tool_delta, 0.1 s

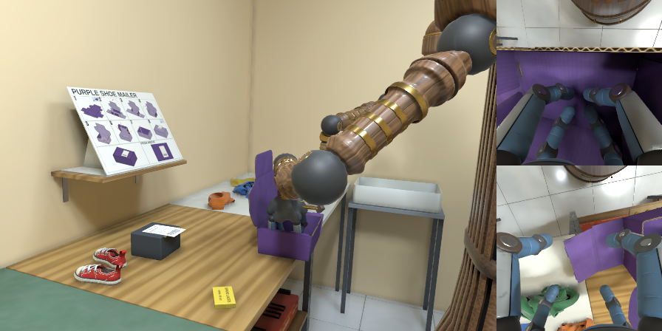R 296 340 1452, -12 99 -2, -97 -12 -21, 125, tips 0 -72 179, 72 0 179, 0 72 179, -72 0 179. L 150 445 1200, 10 95 29, 44 22 -87, 29, tips 0 24 178, 25 0 179, 0 -24 179, -25 0 179. Base. Camera 471, 1 16 99, 100 -3 0

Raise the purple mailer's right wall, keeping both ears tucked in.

R496477491495499511501t500500500i500500500m500500500r500500500 L499504509500501500511t500511504i500500500m500500500r493507504 B500500500
